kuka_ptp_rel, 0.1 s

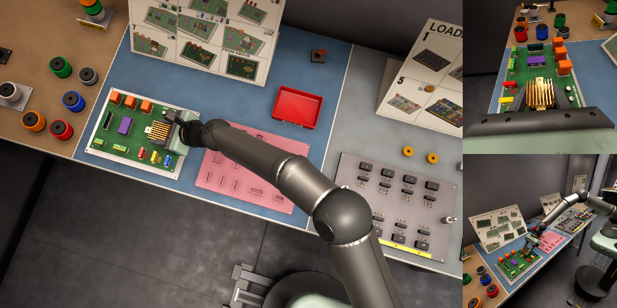R joints -41 58 22 74 55 18 87, 413 689 48, -1 78 -63, 100 2 0, 50. Torso joints 525. Base. Camera 174 403 1048, 23 7 -97, 31 -95 0

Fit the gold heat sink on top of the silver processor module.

PTP_REL {A1 -0.22, A2 0.03, A3 -0.30, A4 -0.17, A5 -0.11, A6 0.13, A7 0.36}
GRIP(64.5)
